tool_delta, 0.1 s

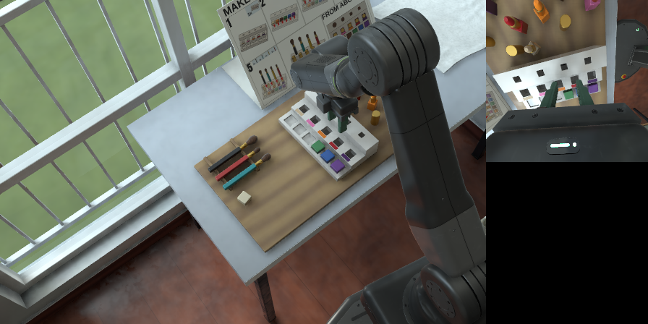R 115 1158 722, 6 99 -9, 48 -11 -87, 36. Base. Camera 1251, -9 88 47, 99 10 0

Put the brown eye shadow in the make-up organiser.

R558503492504499517500 B500500500
